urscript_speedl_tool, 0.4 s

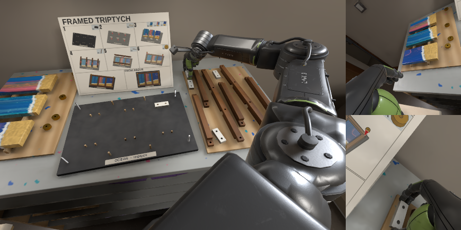R 74 468 659, 0 100 -1, -15 1 99, 51, tips 15 12 125, 24 78 125, 7 78 125, -9 41 57, -21 41 52. L -480 277 55, -1 100 1, 66 1 -75, 96, tips 15 12 123, 21 -106 124, 4 -106 125, -13 -107 122, -28 -104 102. Base. Head -41 50. Camera 492, 0 77 64, 100 0 0

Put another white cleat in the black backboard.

speedl(in_tool([0.023, -0.104, -0.132, 0.00, 0.00, 0.31]), a=5) # right
rq_move(159) # right
set_thumb([0.000, 0.000, 0.000]) # right
set_index([0.000, 0.000, 0.000]) # right
set_middle([0.000, 0.000, 0.000]) # right
set_ring([-0.002, 0.002, -0.001]) # right
set_little([-0.001, 0.002, -0.004]) # right
speedl(in_tool([0.001, 0.000, 0.000, 0.00, 0.00, 0.00]), a=5) # left
rq_move(0) # left
set_thumb([0.000, 0.000, 0.000]) # left
set_index([0.000, 0.000, 0.000]) # left
set_middle([0.000, 0.000, 0.000]) # left
set_ring([0.000, 0.000, 0.000]) # left
set_little([0.000, 0.000, 0.000]) # left
set_base([0.000, 0.000, 0.000])
set_head([0.00, 0.00])
